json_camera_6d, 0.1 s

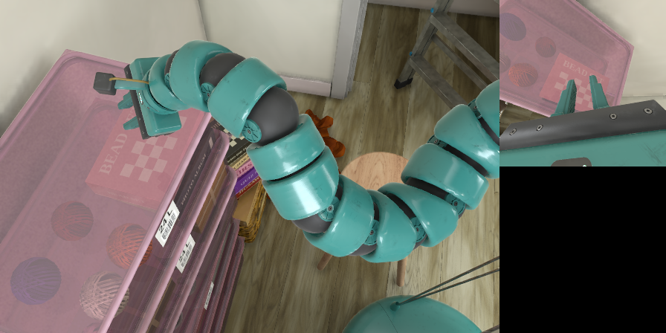R -201 -86 748, -59 16 79, -26 -97 0, 24. Camera 1773, -8 -49 -87
{"arm": {"position": [-0.201, -0.086, 0.748], "rotation": [-0.767, 0.204, -0.609, -0.259, -0.966, 0.003], "gripper": 0.024}}

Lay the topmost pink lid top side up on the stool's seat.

{"arm": {"position": [-0.182, -0.061, 0.741], "rotation": [-0.719, 0.291, -0.631, -0.259, -0.955, -0.145], "gripper": 0.024}}
